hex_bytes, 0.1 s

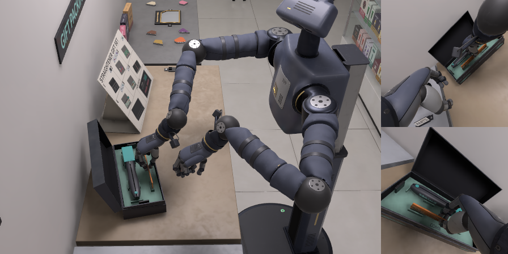R -150 1156 1159, -3 100 -4, -99 -4 -15, 1, tips 15 39 124, 24 53 126, 6 55 125, -10 41 60, -21 40 55. L 7 1032 1008, 0 100 0, 100 0 5, 38, tips 15 -21 124, 23 -73 126, 6 -73 126, -10 -41 66, -22 -39 60. Base. Camera 2112, 0 64 77, 100 -1 0

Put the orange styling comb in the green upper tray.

7FD80580E800800800FFF8008008008008008008008008008008008008008008008008008008008008009C0800800800800800800800800800800800800800800800800800800
